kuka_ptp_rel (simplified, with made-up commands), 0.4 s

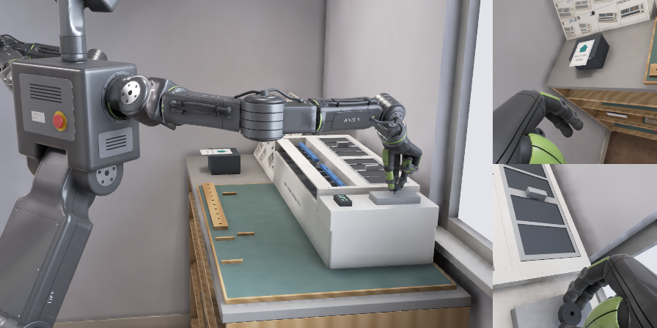R joints -28 90 28 63 109 -56 -33, 417 -678 206, 1 -1 -100, 100 -1 1, 19, tips 15 30 124, 24 63 125, 6 65 125, -10 43 56, -22 42 51. L joints 123 71 -119 136 65 -69 69, 410 249 249, 1 1 -100, -100 1 -1, 47, tips 15 -16 125, 24 -78 126, 6 -78 126, -10 -40 66, -21 -39 59. Torso joints 450. Base. Camera -948 -1238 639, 78 57 -26, 59 -80 1

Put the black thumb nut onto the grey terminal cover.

R: PTP_REL {A1 -0.28, A2 -0.53, A3 -0.49, A4 0.42, A5 -0.04, A6 1.12, A7 -0.24}
R: GRIP(4.7)
